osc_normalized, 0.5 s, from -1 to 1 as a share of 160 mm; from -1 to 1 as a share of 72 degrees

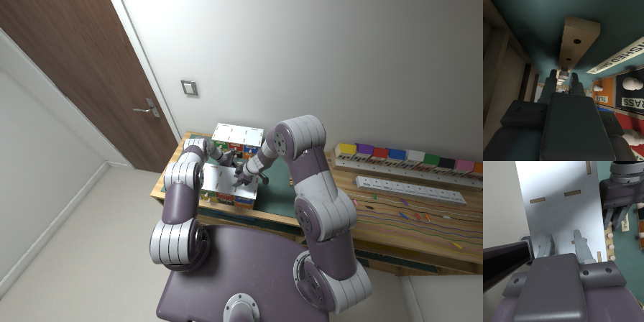R 392 121 176, 0 49 -87, 100 1 0, 40. L 540 143 43, 0 -71 -71, 100 0 0, 27. Base. Camera 16 17 869, 58 12 -81, 20 -98 0

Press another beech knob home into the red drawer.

[-0.002, -0.003, -0.008, 0.000, 0.003, 0.001, 0.15, 0.002, -0.001, -0.003, 0.000, 0.000, 0.000, 1.00, 0.000, 0.000, 0.000]
